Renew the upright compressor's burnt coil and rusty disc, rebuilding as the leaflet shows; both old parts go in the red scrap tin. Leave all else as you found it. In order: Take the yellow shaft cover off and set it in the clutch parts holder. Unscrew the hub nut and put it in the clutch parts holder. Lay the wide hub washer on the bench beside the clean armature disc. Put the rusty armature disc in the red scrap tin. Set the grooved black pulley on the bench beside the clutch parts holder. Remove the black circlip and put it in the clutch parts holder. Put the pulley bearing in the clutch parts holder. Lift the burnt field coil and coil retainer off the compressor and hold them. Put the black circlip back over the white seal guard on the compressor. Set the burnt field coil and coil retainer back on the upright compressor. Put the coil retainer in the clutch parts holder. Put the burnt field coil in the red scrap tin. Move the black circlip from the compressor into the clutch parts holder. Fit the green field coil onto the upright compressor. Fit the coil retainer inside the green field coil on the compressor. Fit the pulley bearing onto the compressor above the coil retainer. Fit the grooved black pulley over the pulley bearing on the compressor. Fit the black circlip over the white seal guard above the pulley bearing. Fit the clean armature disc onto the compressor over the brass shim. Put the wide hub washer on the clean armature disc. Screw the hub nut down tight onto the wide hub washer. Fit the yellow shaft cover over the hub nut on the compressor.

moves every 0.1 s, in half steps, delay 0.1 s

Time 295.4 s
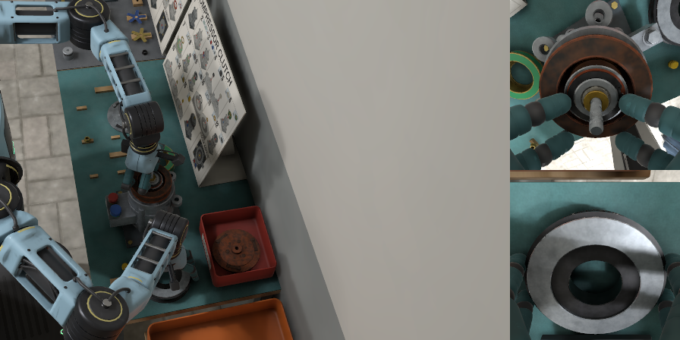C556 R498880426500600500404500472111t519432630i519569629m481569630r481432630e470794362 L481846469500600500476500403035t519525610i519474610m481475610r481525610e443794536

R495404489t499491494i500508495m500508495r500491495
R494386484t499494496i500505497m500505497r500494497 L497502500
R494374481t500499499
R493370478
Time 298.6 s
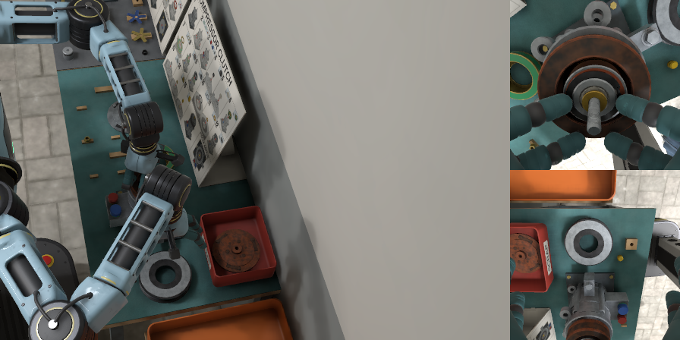C556 R496826417500600500404500472111t519424625i519577625m481576625r481423625e459784352 L481846468500600500476500403032t519523609i519475609m481485609r481515609e443794535

Lm500505500r500495500
Lm500505500r500495500
Lm500505500r500495500
Lm500505500r500495500
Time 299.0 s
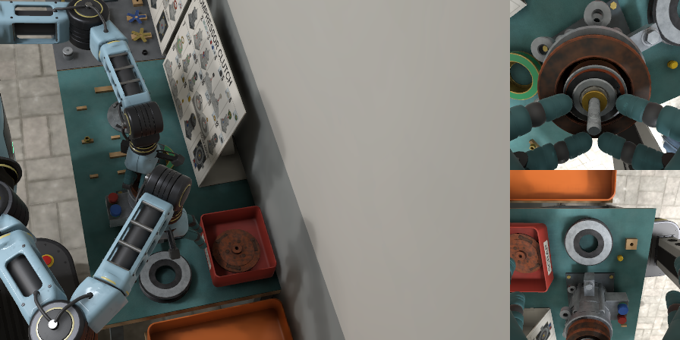C556 R496826417500600500404500472111t519424625i519577625m481576625r481423625e459784352 L481846468500600500476500403032t519523609i519475609m481491609r481509609e443794536

Li500501500m500500499r500499500
Lt500494497i500509496m500506495r500494495
Lt500489493i500517490m500512488r500488488
Lt500485490i500521486m500516485r500484484
Lr500486486
Li500521485m500514488r500486487
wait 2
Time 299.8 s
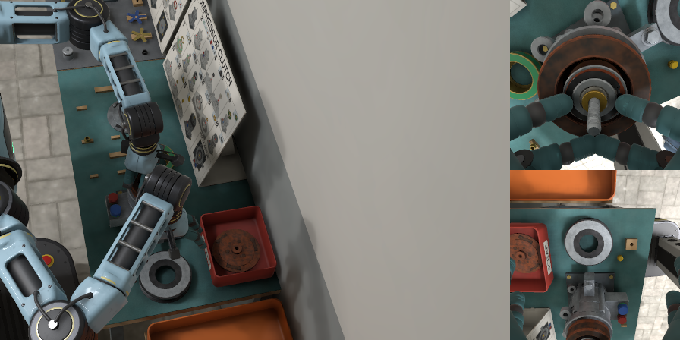C556 R496826417500600500404500472111t519424625i519577625m481576625r481423625e459784352 L481846468500600500476500403031t519523609i519476609m481495606r481505607e444794535

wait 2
L498500503
L498496503
L498492503
L498490503
hold
L498488503
Lt500491494i500509496m500517487r500483486
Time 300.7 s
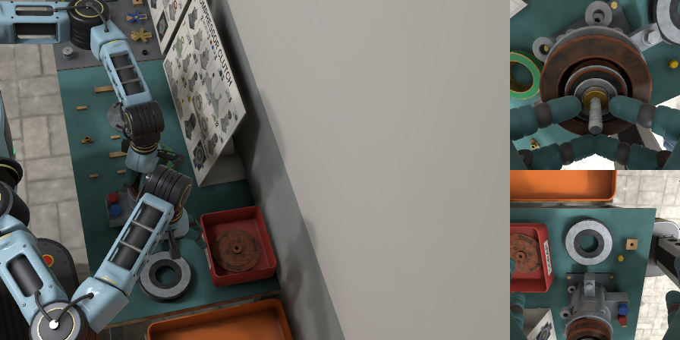C556 R497826417500600500404500472111t519424625i519577625m481576625r481423625e459784352 L481845469500600500476500403010t519514606i519488602m481495606r481505607e444793536

Lt500493495i500507498m500518487r500481486
L497496498t500493495m500519486
Lt500493495i500508496m500520484r500480483
L497496500r500479482
